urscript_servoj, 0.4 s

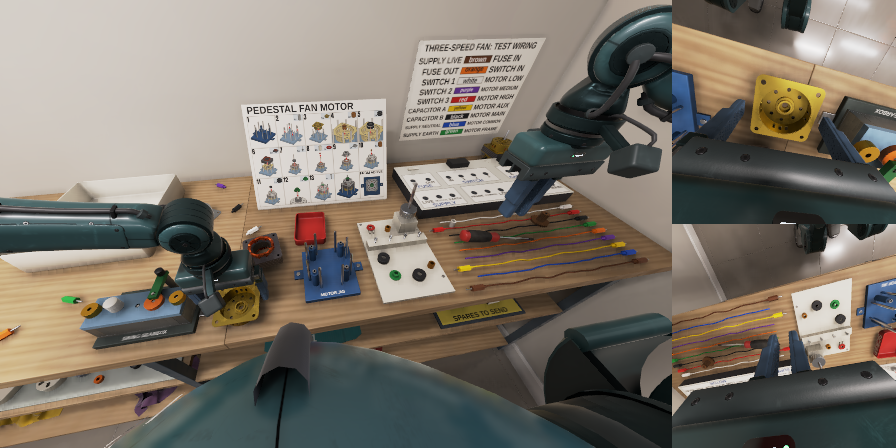R joints 123 80 -101 121 -74 105 -137, 337 -350 231, 1 0 -100, 1 100 0, 15. L joints 101 43 -116 124 87 -70 81, 356 152 44, 0 -1 -100, -2 100 0, 104. Torso joints 383. Base. Head -10 45. Camera 110 -13 474, 70 -12 -71, -17 -99 0
servoj([2.1429, 1.4042, -1.7562, 2.1204, -1.2915, 1.8376, -2.3841]) # right
rq_move(220) # right
servoj([1.7557, 0.7488, -2.0180, 2.1584, 1.5108, -1.2255, 1.4129]) # left
rq_move(14) # left
set_torso([0.383])
set_base([0.000, 0.000, 0.0000])
set_head([-0.1662, 0.7854])

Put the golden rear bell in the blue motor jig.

servoj([1.7301, 0.7471, -2.0322, 2.1553, 1.4770, -1.2087, 1.4214]) # left
rq_move(107) # left
set_head([-0.1645, 0.7851])
